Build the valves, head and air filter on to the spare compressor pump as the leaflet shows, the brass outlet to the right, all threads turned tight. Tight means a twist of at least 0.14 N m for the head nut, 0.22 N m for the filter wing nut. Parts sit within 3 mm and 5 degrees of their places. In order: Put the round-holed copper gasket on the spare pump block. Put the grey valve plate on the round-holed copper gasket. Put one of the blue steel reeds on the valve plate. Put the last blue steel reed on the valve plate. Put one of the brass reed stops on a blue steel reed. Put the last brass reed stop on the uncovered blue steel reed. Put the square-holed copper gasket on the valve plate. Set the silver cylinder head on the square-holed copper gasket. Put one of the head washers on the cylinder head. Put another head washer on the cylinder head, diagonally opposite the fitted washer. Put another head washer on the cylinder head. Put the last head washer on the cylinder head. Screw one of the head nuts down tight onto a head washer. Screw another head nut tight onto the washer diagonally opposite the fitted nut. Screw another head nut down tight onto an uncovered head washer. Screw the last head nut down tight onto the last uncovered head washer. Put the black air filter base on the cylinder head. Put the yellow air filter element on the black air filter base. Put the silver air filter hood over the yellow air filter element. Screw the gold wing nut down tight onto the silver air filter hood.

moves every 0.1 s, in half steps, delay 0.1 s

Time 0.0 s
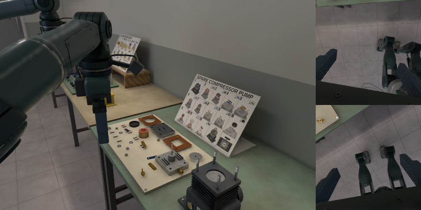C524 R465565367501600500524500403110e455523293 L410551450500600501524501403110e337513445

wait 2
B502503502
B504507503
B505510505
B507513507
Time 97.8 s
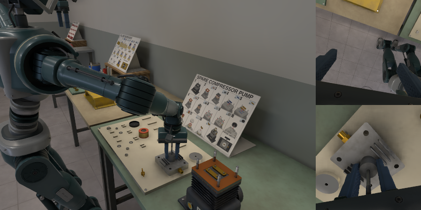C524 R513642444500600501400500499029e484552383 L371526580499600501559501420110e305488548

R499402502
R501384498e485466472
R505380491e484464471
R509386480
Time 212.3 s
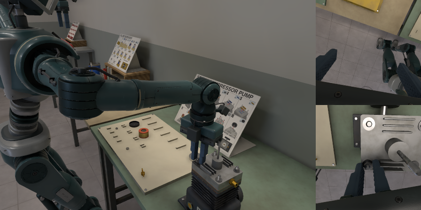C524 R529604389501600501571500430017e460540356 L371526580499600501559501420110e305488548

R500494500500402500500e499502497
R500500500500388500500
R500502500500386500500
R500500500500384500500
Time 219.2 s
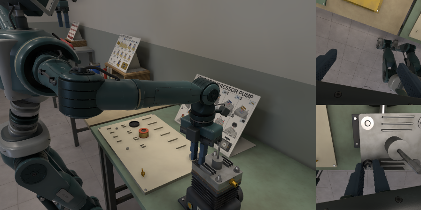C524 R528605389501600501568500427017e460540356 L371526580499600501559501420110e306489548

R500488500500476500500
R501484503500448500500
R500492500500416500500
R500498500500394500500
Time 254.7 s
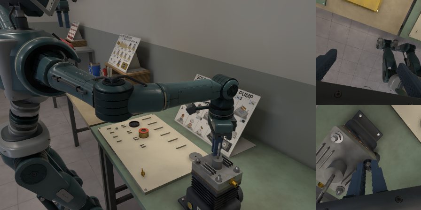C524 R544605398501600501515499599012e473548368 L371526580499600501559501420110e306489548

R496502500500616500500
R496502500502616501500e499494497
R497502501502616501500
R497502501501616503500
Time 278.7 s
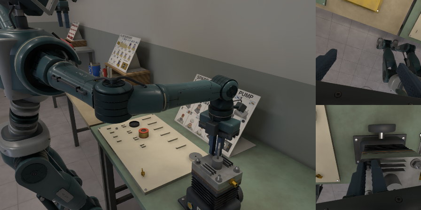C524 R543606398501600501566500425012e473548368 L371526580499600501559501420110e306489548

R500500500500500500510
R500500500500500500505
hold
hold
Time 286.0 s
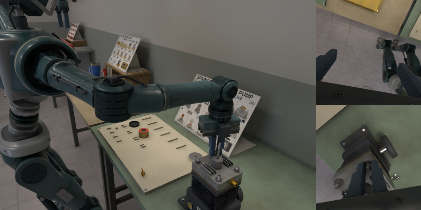C524 R543606398501600501599499517014e473548368 L371526580499600501559501420110e306489548

hold
R502496501
R502478501
R497460505500498500500
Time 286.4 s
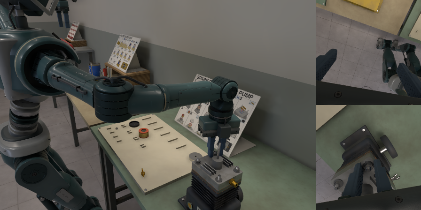C524 R543606398501600500599499517021e473548368 L371526580499600501559501420110e306489548

R479464523500486500500
R460482545500474500500
R450504560500466500500
R446518564499462502500
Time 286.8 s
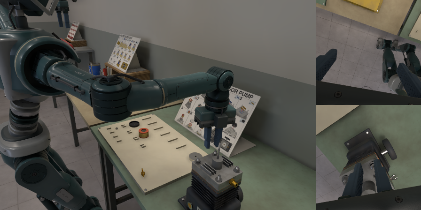C524 R539600403501600500597499526021e472547366 L371526580499600501559501420110e306489548

R443524565501460503500
R443524565501462503500
R445524566500462500500
R445524566500462500500
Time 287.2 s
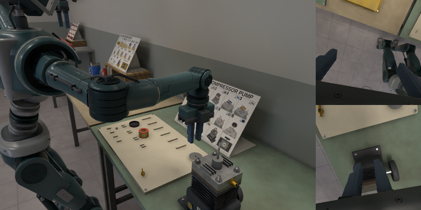C524 R529604414501600500587499548021e471547365 L371526580499600501559501420110e306489548

R444524568502462501500
R445524566502462501500
R445524566499460502500
R445522566499462502500
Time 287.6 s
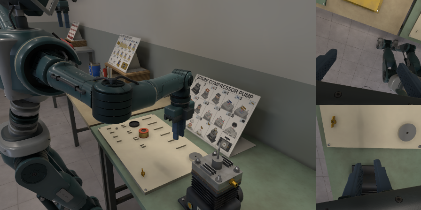C524 R518609428501600501571499570021e473549367 L371526580499600501559501420110e306489548

R445524566500462500500e522516527
R443524565502462501500e523512530
R445522566502462501500e524520535
R445522566500462500500
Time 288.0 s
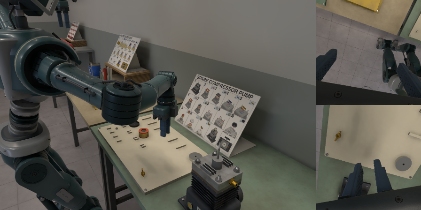C524 R505614443501600500546500589021e477552373 L371526580499600501559501420110e306489548

R445524566500460500500
R445524566500462500500
R443524565499462502500
R445524566499462502500
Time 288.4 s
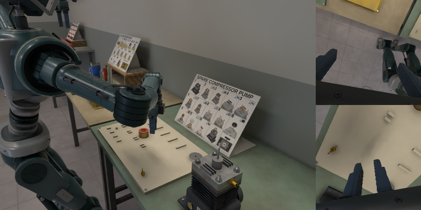C524 R493619457501600500519500598021e482559382 L371526580499600501559501420110e306489548

R445524566502462501500
R445524566502462501500
R443524565500460500500
R446522564500462500500e513526573
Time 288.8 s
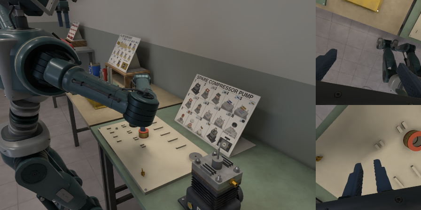C524 R483623469500600500496500600021e487566395 L371526580499600501559501420110e306489548

R446522564500462500500e510522575
R447524567502462501500
R445524566502462501500
R445524566500462500500
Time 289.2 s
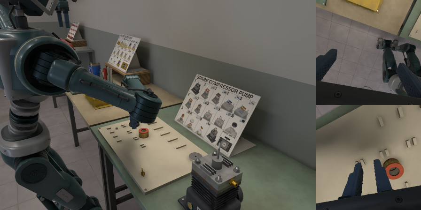C524 R471628483500600500468500595021e488571411 L371526580499600501559501420110e306489548

R445522566500462500500
R445522566502462501500
R445524566502462501500
R445524566500462500500
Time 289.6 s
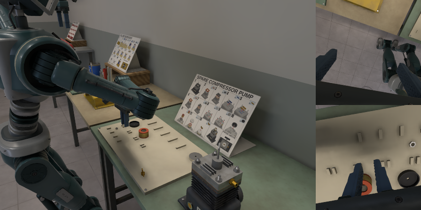C524 R458633498500600500440500580021e486577428 L371526580499600501559501420110e306489548

R446522564500462500500
R449520561502464501500
R459518551502470501500
R472512535500480500500
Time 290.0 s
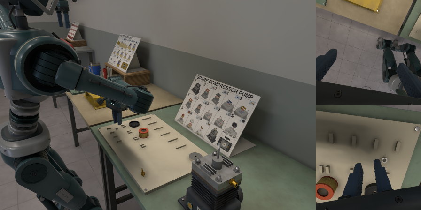C524 R447638510500600500423500564021e481580444 L371526580499600501559501420110e306489548

R486506518500490500500
R494502506
hold
hold
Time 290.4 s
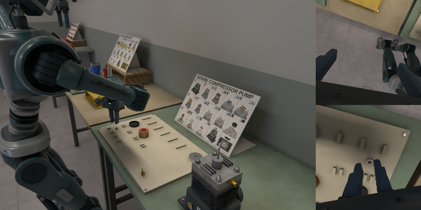C524 R442640516500600500415500553021e478580450 L371526580499600501559501420110e306489548

R503510504500510500500
R504520509500522500500
R505528512500528500500
R506532510500528500500
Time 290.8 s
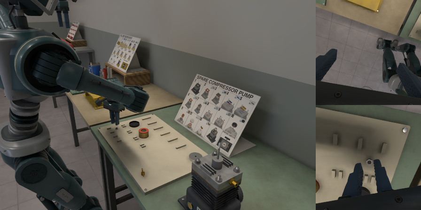C524 R443643517500600500421500561021e478581450 L371526580499600501559501420110e306489548

R503534506503520499500
R503534504503510499500
R500528500
R500518500
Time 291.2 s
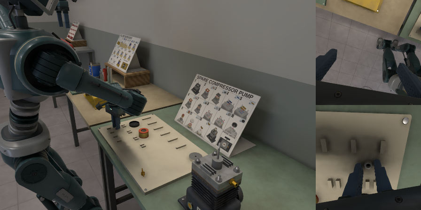C524 R444650518500600500429500571021e475585450 L371526580499600501559501420110e306489548

R500508500
hold
hold
R500504500498500499479
hold
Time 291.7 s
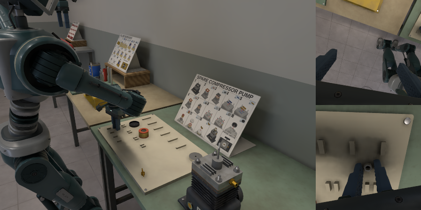C524 R443651519500600501429499570021e475586450 L371526580499600501559501420110e306489548

hold
hold
hold
hold
R505482496
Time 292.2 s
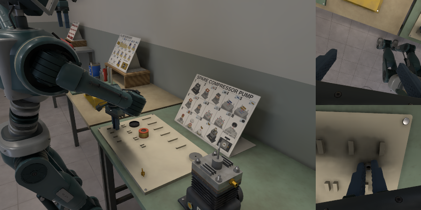C524 R443651519500600501429500570012e475586450 L371526580499600501559501420110e306489548

R509460487500496500500
R524446463499484502500
R542450434499474502500
R554456415499466502500
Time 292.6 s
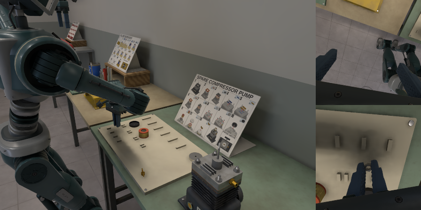C524 R447643514500600500424500565012e478583447 L371526580499600501559501420110e306489548

R558460408499462502500
R559460407499462502500
R559460407500462500500e529450398
R558462408500462500500e521446396
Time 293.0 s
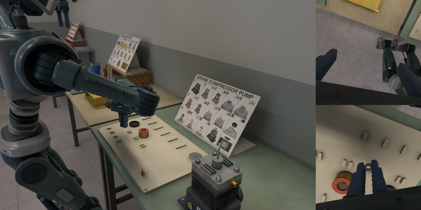C524 R459634495500600501410499543012e488574428 L371526580499600501559501420110e306489548

R559462407499462502500
R558462408499464502500
R558460408500464500500
R558462408500462500500
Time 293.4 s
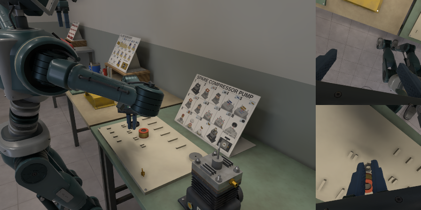C524 R471626476500600501402500517012e490564405 L371526580499600501559501420110e306489548

R558462408499462502500
R558462408499462502500
R559460409500462500500
R560460407500462500500
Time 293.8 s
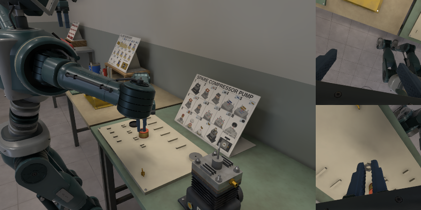C524 R484618457500600501400500490012e484554383 L371526580499600501559501420110e306489548

R560462407500462500500
R559462407500462500500
R558462408500460500500
R558462408500460500500
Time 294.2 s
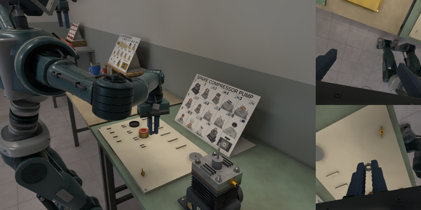C524 R496610437500600501407500464012e473547367 L371526580499600501559501420110e306489548

R559462409500462500500
R559462409500462500500
R560462407498462499500
R560462407498460499500
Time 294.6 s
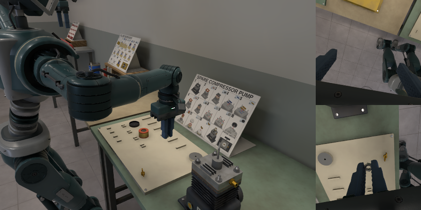C524 R509602418500600501420500440012e463542359 L371526580499600501559501420110e306489548

R559462407500460500500
R559462409500462500500e490500490
R560464407500462500500e497506496
R561470406498462499500
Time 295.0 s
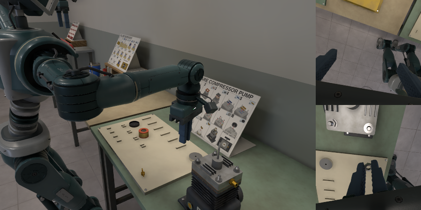C524 R519595401500600501437500423012e459541356 L371526580499600501559501420110e306489548

R561480406498462499500
R560492407498462499500
R558506411501464498500
R545530429498472499500
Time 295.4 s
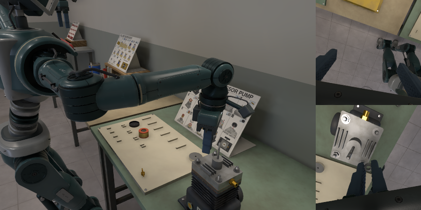C524 R532590382499600501460500409012e461542357 L371526580500600501559501420110e306489548

R531548451498480499500
R517552477
R506544492
R501526498
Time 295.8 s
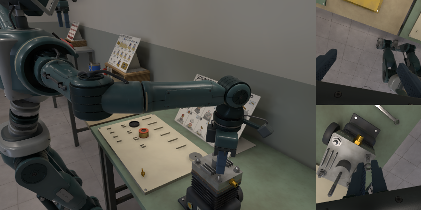C524 R539599371500600500474500404012e465543360 L371526580499600501559501420110e306489548

hold
hold
hold
R502500501500486500500
R502502501500474500500
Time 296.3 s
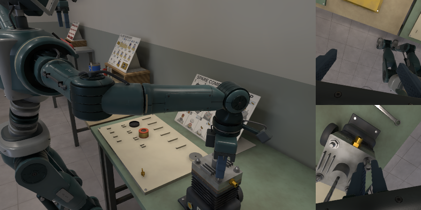C524 R539602370500600500474500404012e465543360 L371526580499600501559501420110e306489548

R501502503498470499500
R501504503498474499500
R502506501500484500500
R502512501
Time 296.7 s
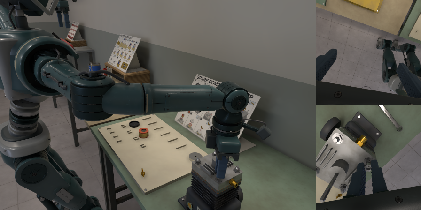C524 R540602371500600499492499400012e465543360 L371526580499600501559501420110e306489548

R500516500
R500516500
R500510500
hold
